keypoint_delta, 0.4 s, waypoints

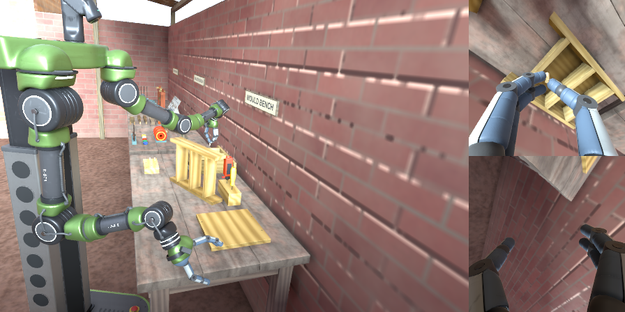R -22 630 802, 83 50 25, 21 -70 68, 104, tips 0 -61 145, 12 60 147, -12 60 147. L -110 517 1835, 0 100 0, -83 0 55, 1, tips 0 9 146, 12 -10 147, -12 -8 146. Base. Camera 745, 3 31 95, 100 -8 0

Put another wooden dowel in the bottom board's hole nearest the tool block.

R500500500500504497501497503t500501501i500500500m500500500 L596515387505500501493500500t500498500i500502499m500500500 B500500500
